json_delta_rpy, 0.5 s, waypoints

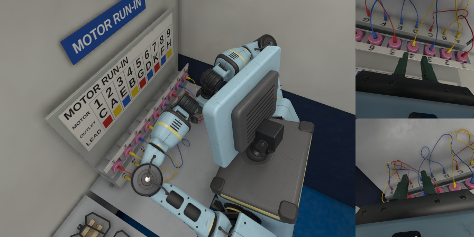R 366 -195 1143, 10 -2 -99, 15 99 0, 30. L 487 -52 1143, 49 0 -87, 1 100 1, 30. Base. Camera 186 370 1910, 28 -49 -83, -87 -49 -1

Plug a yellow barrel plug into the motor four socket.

{"done": true}
